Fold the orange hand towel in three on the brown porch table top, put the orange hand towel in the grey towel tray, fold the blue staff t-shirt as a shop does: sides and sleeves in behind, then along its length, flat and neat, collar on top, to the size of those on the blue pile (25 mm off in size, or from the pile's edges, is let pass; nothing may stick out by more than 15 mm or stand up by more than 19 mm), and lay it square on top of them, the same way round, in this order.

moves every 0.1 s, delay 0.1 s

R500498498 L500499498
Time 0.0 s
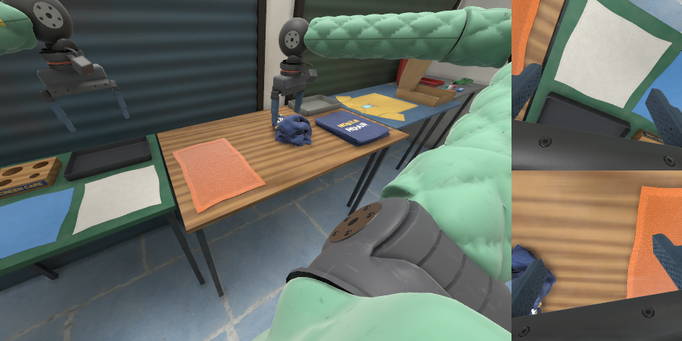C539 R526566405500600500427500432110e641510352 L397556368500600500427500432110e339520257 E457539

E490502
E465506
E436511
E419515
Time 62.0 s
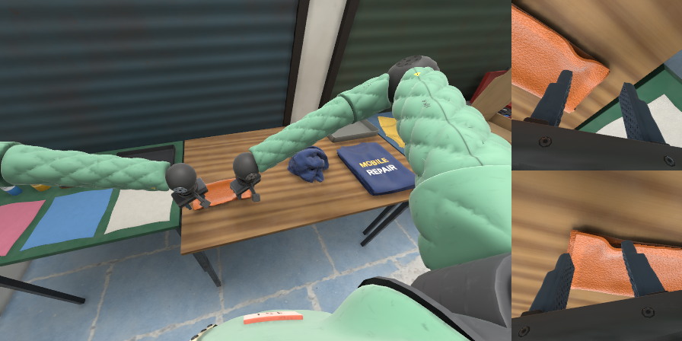C546 R488658369493597523425510434052e602547377 L440658357493597523425510435050e335555306 E486546

R499501504500485497500 L500502503500485497500
R499501504500485497500 L500502503500485496500
R499502503499485496500 L500502504500485496500
R499502503499485496500 L500501504500485497500
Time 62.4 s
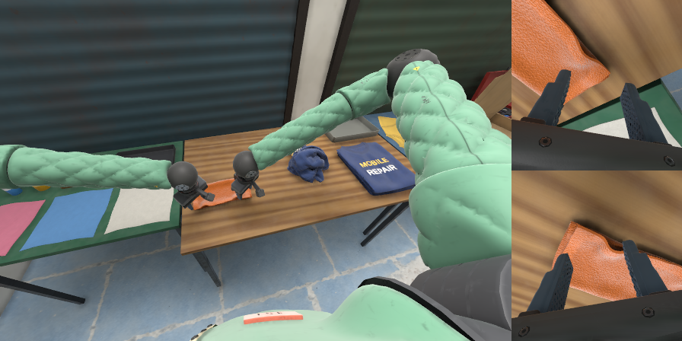C546 R487660371493598521443513419053e599544378 L440659359493598521443513419053e335559305 E486546

R498502504500485497500e490492503 L500502503499485497500
R499502504500485497503e491496502 L500502504499485497503
R499502503500485497500e496505502 L500501504500485497500e502508503
R499502503499485497500 L500502503500485497500e502507502
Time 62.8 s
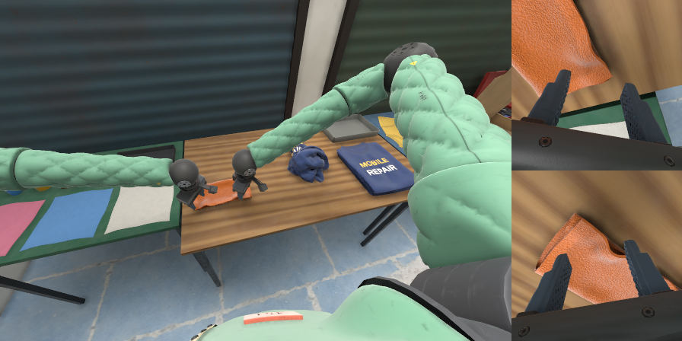C546 R487661373493598519461515409056e597541378 L440660361493598518461514409056e335561305 E486546

R499501504499485497500 L500501504500485497500
R499502504500485497500e496508502 L500503503500485496500
R498501503500485497500e502516501 L500501504500485496500
R499502503500485496500 L500502504500485497500
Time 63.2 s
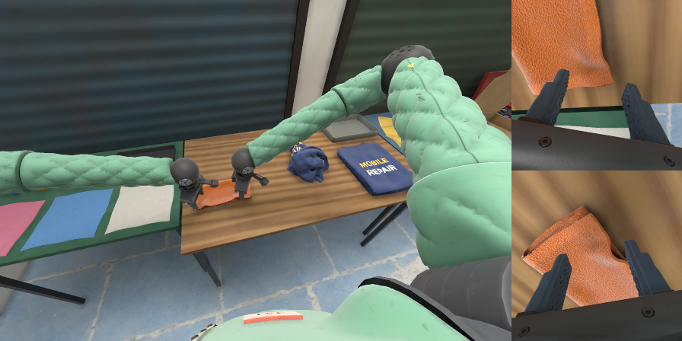C546 R486663375494598516484515402056e597543378 L440663362495598517484516403056e335565305 E486546

R499503504500485497503 L500503503499485497503
R498500505500485497500 L500500504500485497500
R499501503500485497500 L500502504500485497504
R499502503500485497500 L500502503500485497500
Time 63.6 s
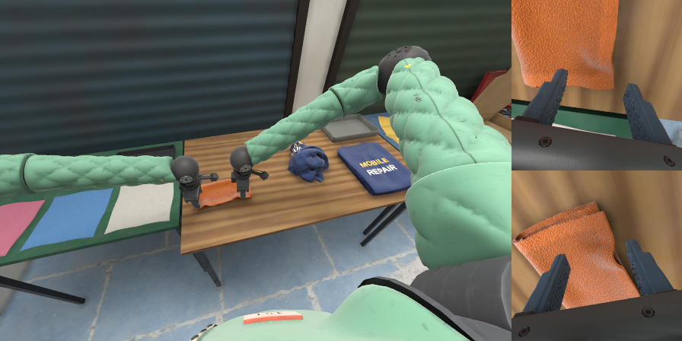C546 R485664377495599515511515402059e595542379 L440664365496599514511515402060e335569304 E486546

R500505504499486497500 L500503503500486497500
R499515504499492498500e493517503 L500515505500492498500e504511503
R499524504e500538502 L499525505
R500518503e503531501 L500518503500500500500
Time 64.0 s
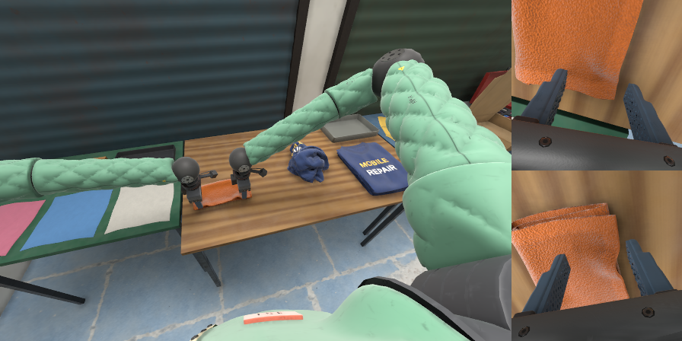C546 R485670380497599513524513404059e594549380 L439669367497599514524514404060e336573305 E486546

R501505501e499512501
Re497503501 Le502500502
R501500497501500500500
hold
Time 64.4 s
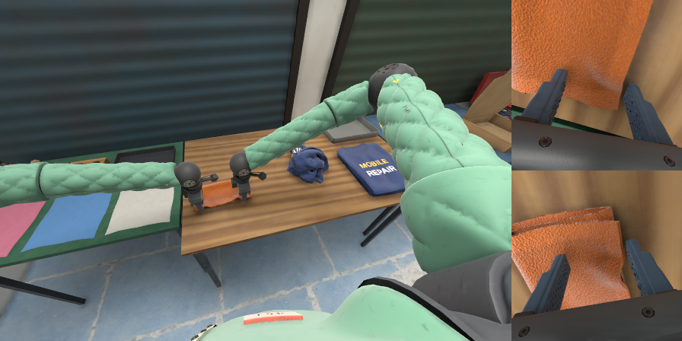C546 R485672380497599513524514404059e594552380 L439672367497599513524514404060e336575304 E486546

hold
hold
hold
R500504499 L501504499
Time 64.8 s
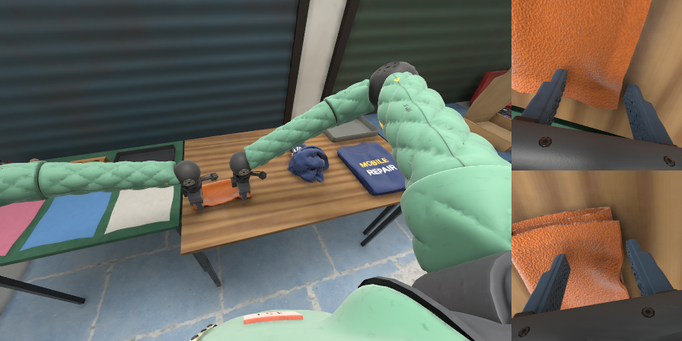C546 R485672380497599514524514404059e594552380 L439672367497599514524514404060e336574304 E486546

R500509499 L500510499
R501512500 L500513500
R501511500 L500511500
R500506499 L500505500
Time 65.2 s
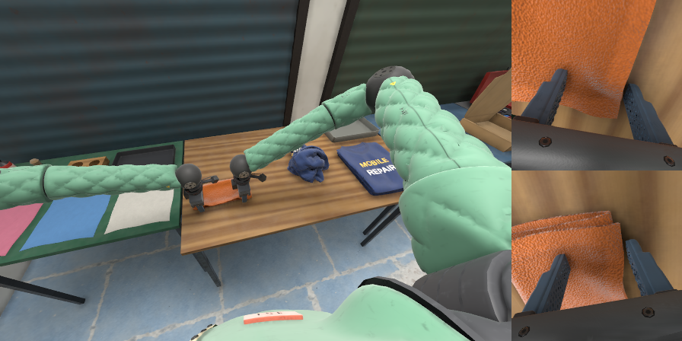C546 R485677380497599514524514404059e593554380 L439676367497599513524514404060e337577305 E486546

L501501499
hold
hold
hold
R501500500497500499500 L500500500497500499497
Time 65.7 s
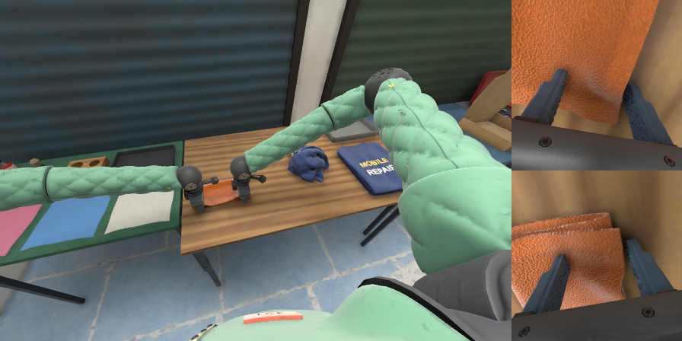C546 R484678380497599514524514404060e593556380 L439678368497599514524514404060e337578305 E486546

R500501500494500499492 L500501500495500499491
R500501501 L500500501496500499500
R500500502499500500486 L500500502498500500492
R500501502 L499500502500500500500
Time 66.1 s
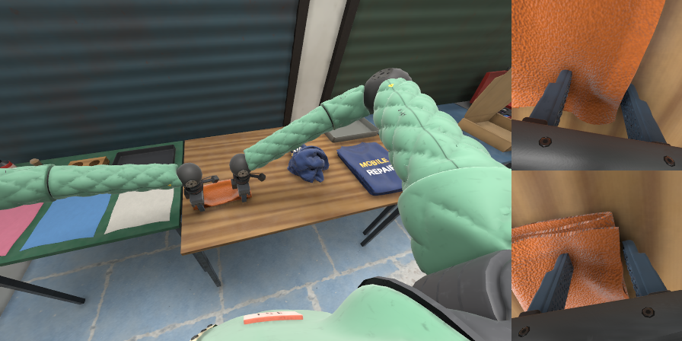C546 R484678381497600509524509403052e593556380 L439678368498600509524509403051e337578306 E486546

R500501502499500499490 L499500502500500500494
R500501502 L499501503
R500502502500500500496 L499501502500500500494
R500501503 L499501502
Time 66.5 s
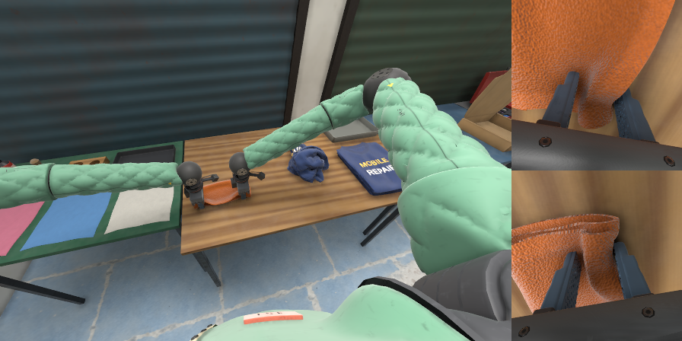C546 R484678383498600509524509403032e592556381 L439678370498600509525509403032e338578306 E486546

R500501502499500500493 L499501502500500500493
R500502503 L499501503
R500502503500500500494e492501502 L499501502499500500494
R500502503e493501502 L499501502e504499505
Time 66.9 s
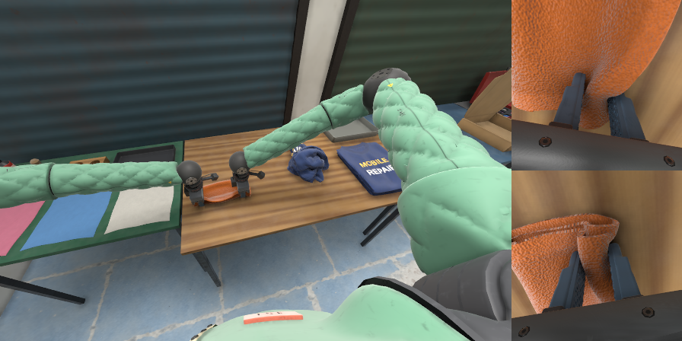C546 R484678384498600508524509403025e592556381 L438678371498600509525509403025e338578307 E486546

R500502503500500500492e495505501 L499502502500500500492e505501505
R500502503 L499502503
R500503502 L499502502500500500493
R500503502500500500493 L499502502
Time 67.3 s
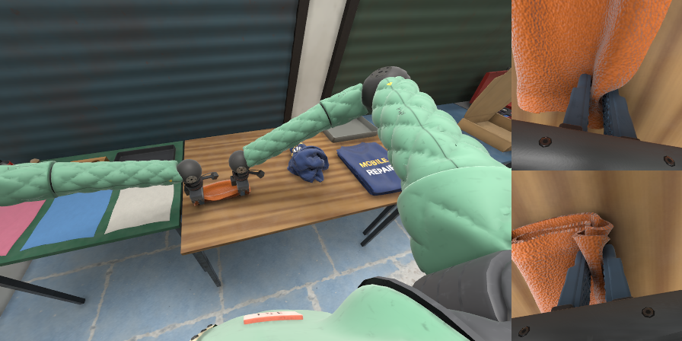C546 R483677385497600509524509403014e591555381 L438677373498600509524509403011e338577307 E486546

R500502501500500500493
hold
hold
R501503500500500500494
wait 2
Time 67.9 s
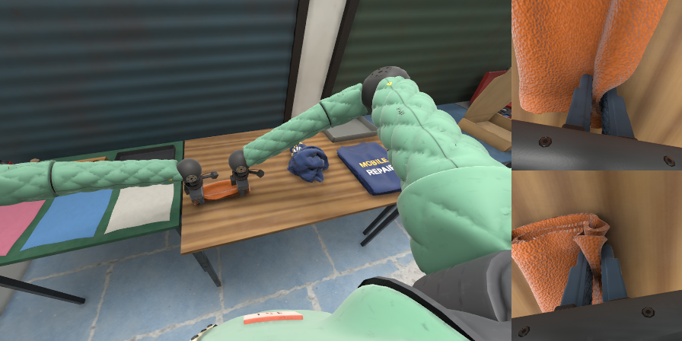C546 R483677386498600509524509403010e591555381 L438677373498600508524509403011e338577308 E486546

hold
R500494503 L499493502
R499485506 L498484505
R499480506 L498479506
R499477505 L498477504
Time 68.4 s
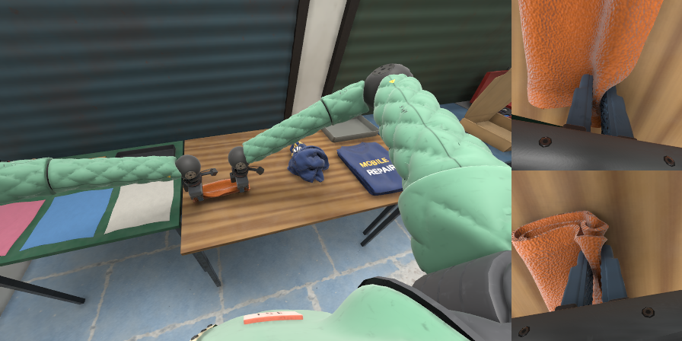C546 R483672387498600508524508403010e593552380 L437672374499600508524508403010e338574306 E486546

R499476504 L499476504
R499478504e498490500 L499478505
R500487503e495494501 L499487502e504495505
L500496500e503497504
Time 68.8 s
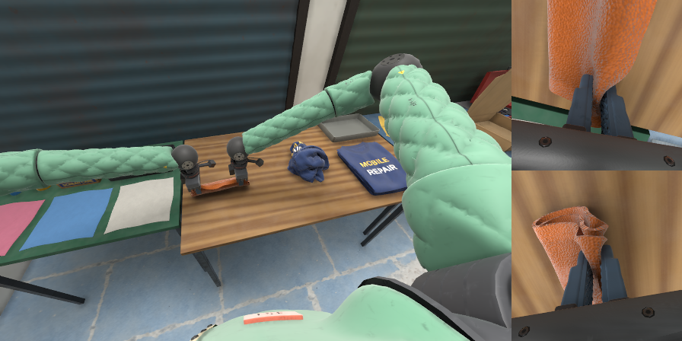C546 R482664389498600508524509403010e593547380 L437664377498600508524508403010e337570307 E486546

hold
hold
L500498499
hold
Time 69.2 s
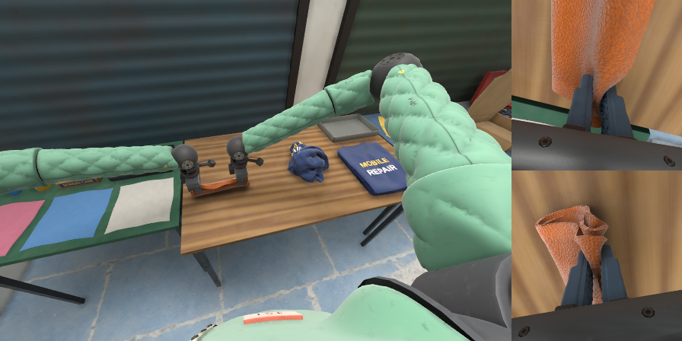C546 R482665389498600508524509403010e593547379 L437664377498600508524508403010e337569307 E486546

R501497499 L500497500
R499488505499500499500 L499489505499500500500
R497478511497500499500 L497478512497500500500
R497473514496500499500 L496473515496500499500
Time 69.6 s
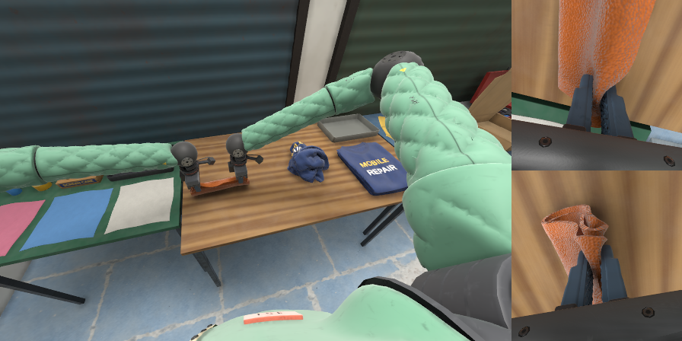C546 R482661391498600507524507403010e593546379 L436661378499600507524507403010e337569307 E486546

R497473515496500499500 L497472515496500499500
R497473514497499499500e493493501 L496472515497500500500
R497471514497500499500e492491501 L496472515497500500490
R497467511e495490500 L497468512
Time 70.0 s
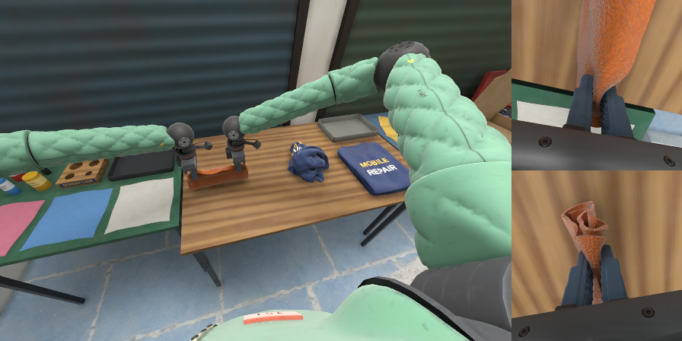C546 R480650398500600502525502403010e593541379 L434649386500600502524502403010e338563308 E486546

R498462509499500500500e497487499 L498461509499500500500
R499460507e500486498 L498460506
R499459507e499486498 L499459507
R499461507 L498461507
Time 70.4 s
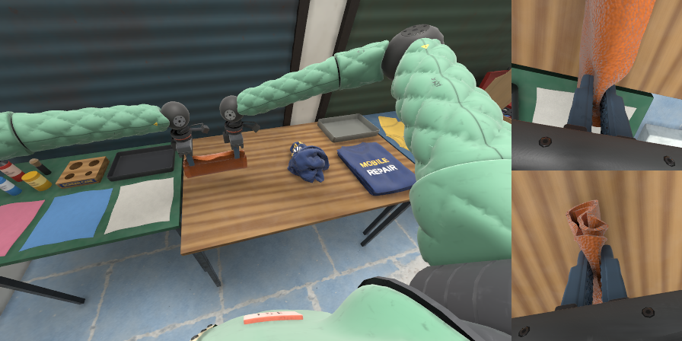C546 R479631403500600500525500403010e595531377 L433631390500600500524500403009e338553309 E486546

R498460507 L498460508
R499460507e496488499 L498460507e506484503
R499460507e495486498 L498460507e505483504
R499475503 L499474503
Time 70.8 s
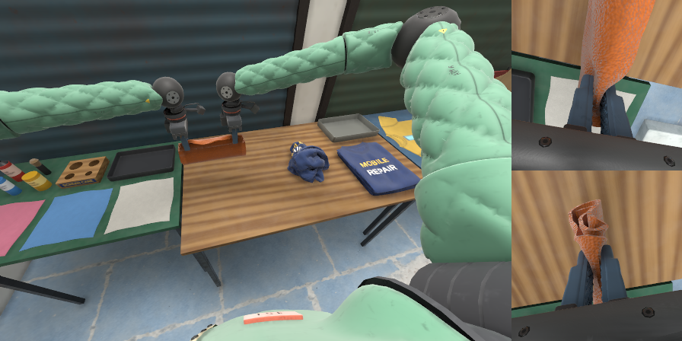C546 R478616406500600500524500403010e596525375 L432616394500600500524500403009e339547309 E486546

R500491500
hold
hold
hold
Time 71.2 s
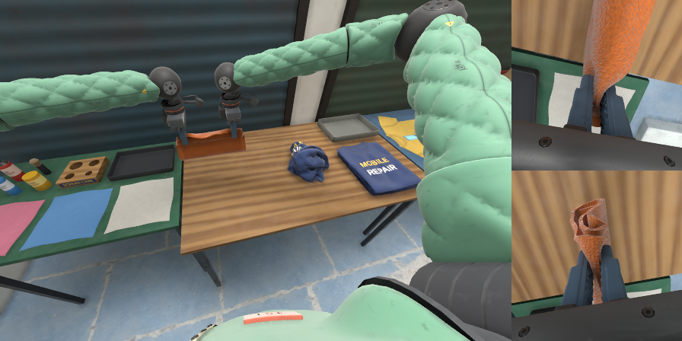C546 R478612407500600500524500403010e596522374 L432611395500600500524500403009e339544309 E486546

hold
hold
hold
L501498499
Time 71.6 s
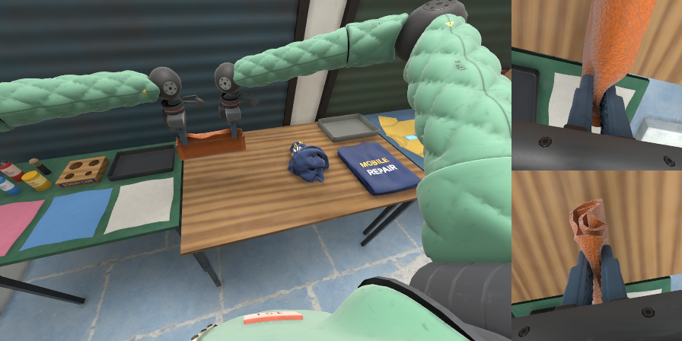C546 R478612406500600500524500403010e596522374 L432611394500600500524500403009e339544309 E486546

hold
hold
hold
hold
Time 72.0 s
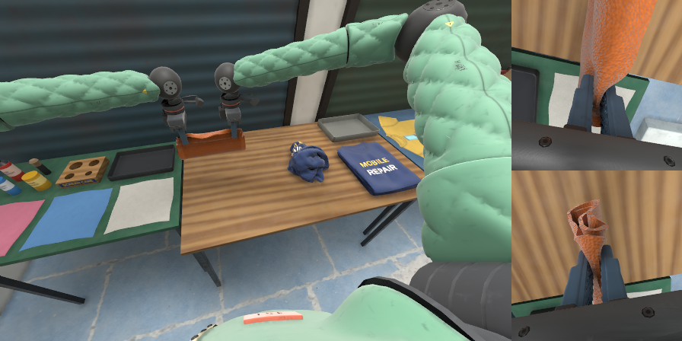C546 R478612406500600500524500403010e596522374 L432611395500600500524500403009e339544309 E486546

hold
hold
hold
hold
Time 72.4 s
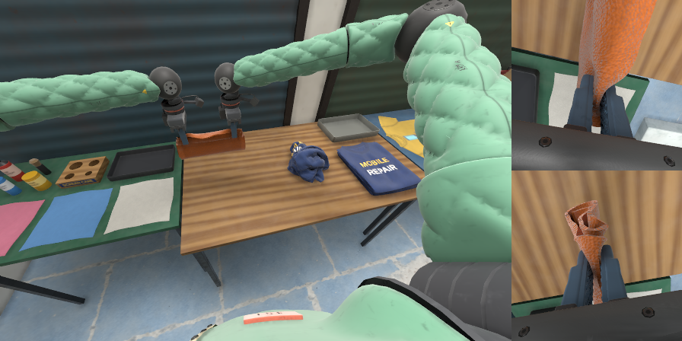C546 R478612406500600500524500403010e596522374 L432611395500600500524500403009e339544309 E486546

hold
hold
hold
hold
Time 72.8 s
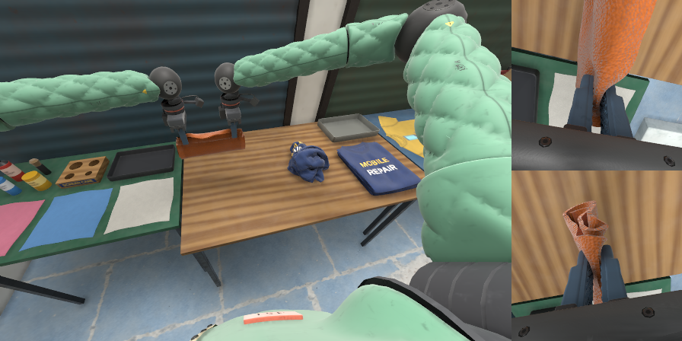C546 R478612406500600500524500403010e596522374 L432611395500600500524500403009e339544309 E486546

hold
hold
hold
hold
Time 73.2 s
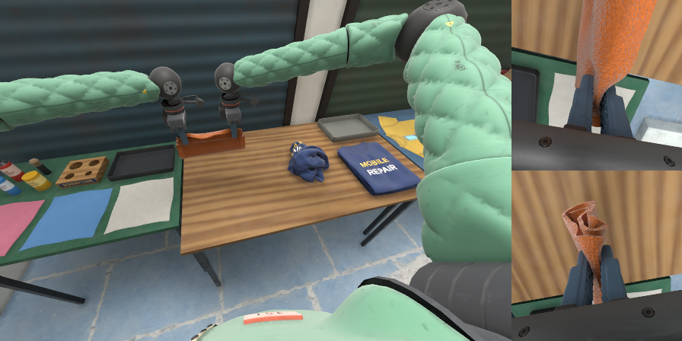C546 R478612406500600500524500403010e596522374 L432611395500600500524500403009e339544309 E486546

hold
hold
hold
hold
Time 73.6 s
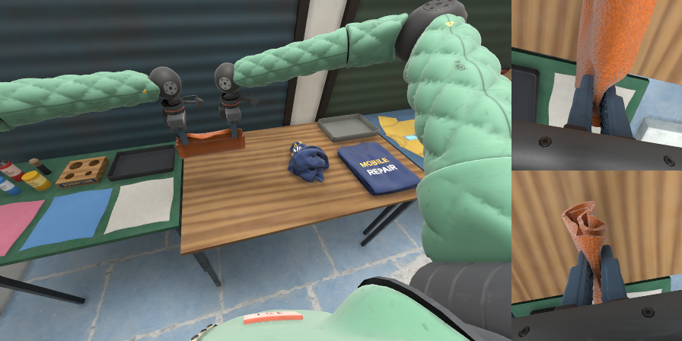C546 R478612406500600500524500403010e596522374 L432611395500600500524500403009e339544309 E486546

hold
hold
hold
B500498500
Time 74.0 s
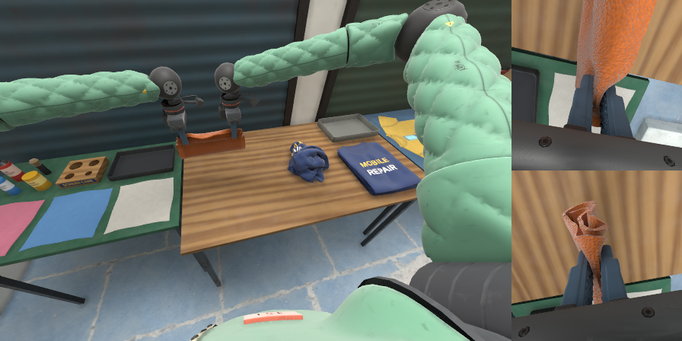C546 R478612406500600500524500403010e596522374 L432611395500600500524500403009e339544309 E486546

B501494500
B502489500
B502485500
B503481500
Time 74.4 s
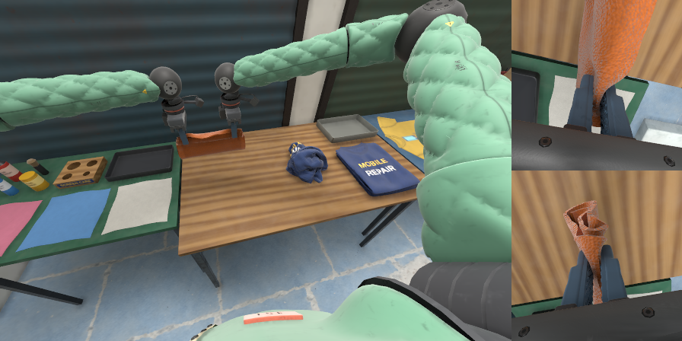C546 R478612407500600500525500403010e596522375 L433611395500600500524500403009e339544309 E486546

B504477499
B504473500
B505468500
B506464500
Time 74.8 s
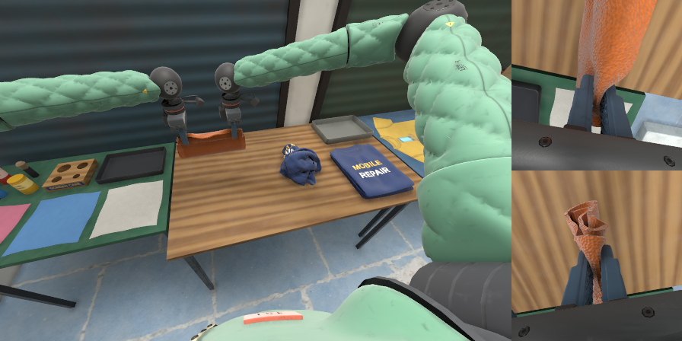C546 R478612407500600500524500403010e597522375 L432611395500600500524500403009e340544310 E486546

B506461500
B506458500
B507454500
B508451500
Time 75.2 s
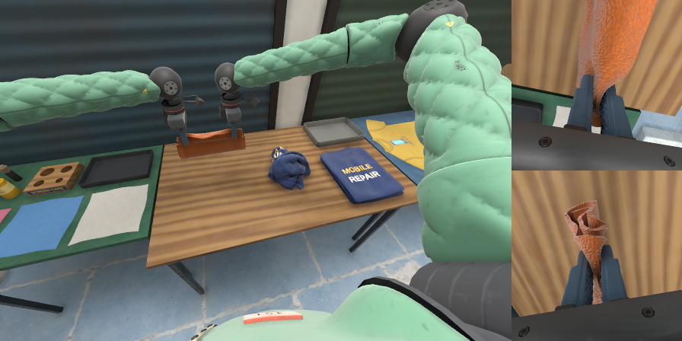C546 R478612407500600500524500403010e597522375 L433611395500600500524500403009e340544310 E486546

B508448499
B508446500
B508444500
B509441500
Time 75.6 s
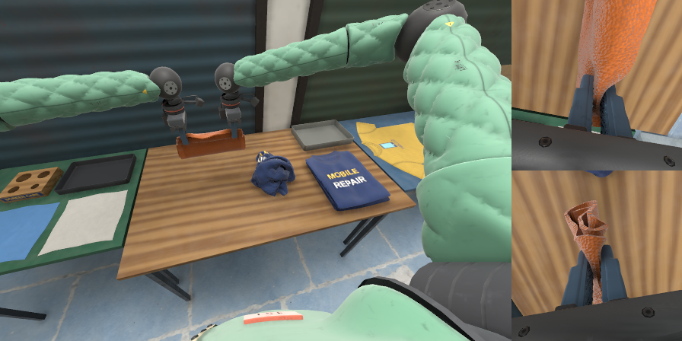C546 R478612407500600500524500403010e593522373 L432611395500600500524500403009e337544308 E486546

B509440499
B509439500
B510436500
B511435500
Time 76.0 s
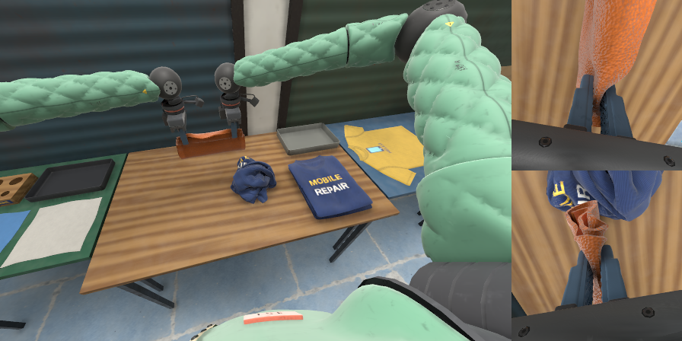C546 R478612407500600500524500403010e593522373 L432611395500600500524500403009e336544308 E486546

B510437499
B510435499
B510437500
B510436500
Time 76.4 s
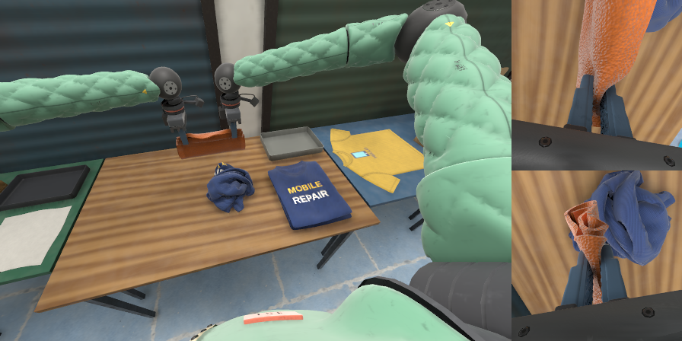C546 R478612406500600500524500403010e596522374 L432611394500600500524500403009e339544309 E486546

B510436500
B509438500
B509439500
B509440500
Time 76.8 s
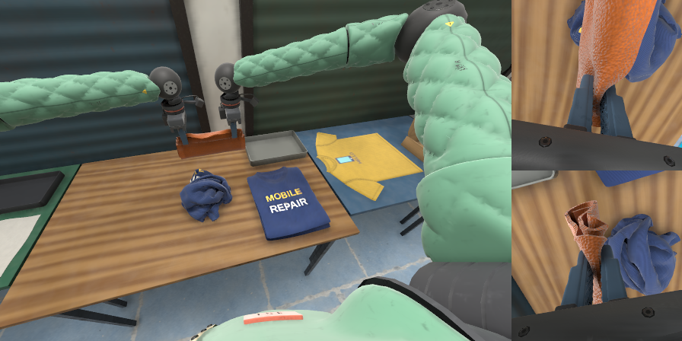C546 R478612406500600500524500403010e596522374 L432611394500600500524500403009e339544309 E486546

B509443500
B509445500
B508446500
B507451500
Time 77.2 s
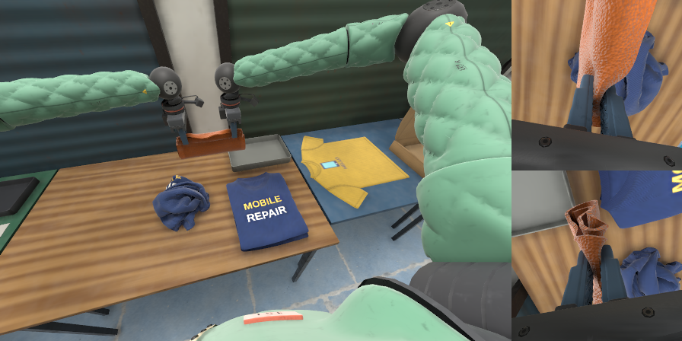C546 R478612406500600500524500403010e593522373 L432611394500600500524500403009e336544308 E486546

B507453500
B507457500
B507459500
B506463500
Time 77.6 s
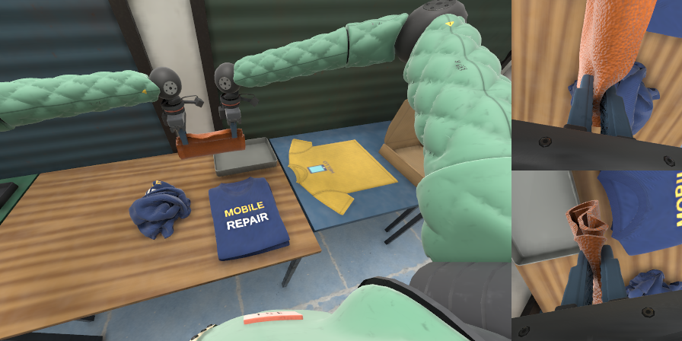C546 R478612406500600500524500403010e594522373 L432611394500600500524500403009e337544308 E486546

B505466500
B504471500
B504475500
B503479500
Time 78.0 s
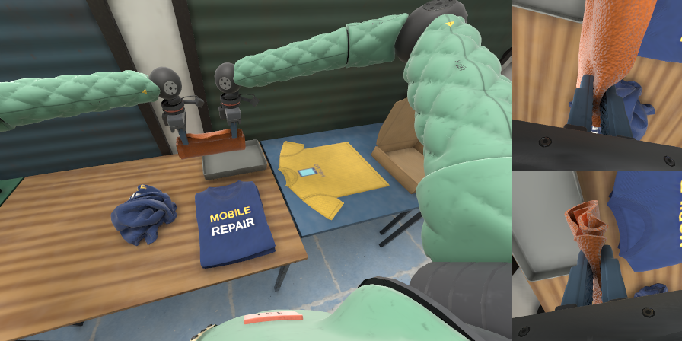C546 R477612406500600500524500403010e595522374 L432611394499600500524500403009e338544309 E486546

B502483500
B502488500
B502493500
hold
